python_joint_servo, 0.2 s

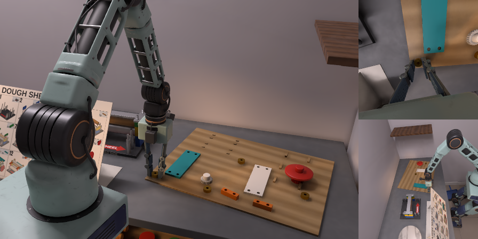R joints -10 43 -3 114 7 23 -10, 463 53 833, -1 1 -100, 20 -98 -1, 24. Torso joints 408. Base. Camera -392 -474 1509, 80 41 -44, 47 -88 2
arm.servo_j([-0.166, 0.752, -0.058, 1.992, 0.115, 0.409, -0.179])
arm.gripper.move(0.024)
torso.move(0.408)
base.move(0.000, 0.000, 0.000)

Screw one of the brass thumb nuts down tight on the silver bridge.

arm.servo_j([-0.169, 0.720, -0.062, 2.001, 0.112, 0.431, -0.177])
arm.gripper.move(0.000)
